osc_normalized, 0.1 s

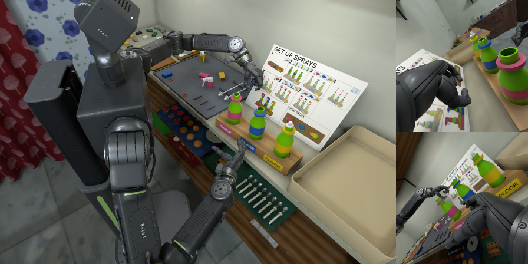R 375 -72 937, -14 99 0, 99 14 0, 81, tips 13 -10 103, 18 89 104, 3 90 105, -11 90 102, -24 88 86. L 559 161 980, -4 -31 -95, -57 79 -23, 10, tips 15 -23 90, 15 -55 92, 5 -36 62, -8 -34 55, -18 -33 50. Base. Camera 181 -604 1569, 12 69 -71, 98 -21 -4

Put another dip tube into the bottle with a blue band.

[0.000, 0.000, 0.000, 0.000, 0.000, 0.000, -1.00, 0.000, 0.000, 0.000, 0.000, 0.000, 0.000, 0.000, 0.000, 0.000, 0.000, 0.000, 0.000, 0.000, 0.000, 0.000, -0.055, 0.121, -0.063, 0.076, -0.070, -0.019, 0.74, 0.000, 0.000, 0.000, 0.000, 0.000, 0.000, 0.000, 0.000, 0.000, 0.000, 0.000, 0.000, 0.000, 0.000, 0.000, 0.000, 0.000, 0.000]
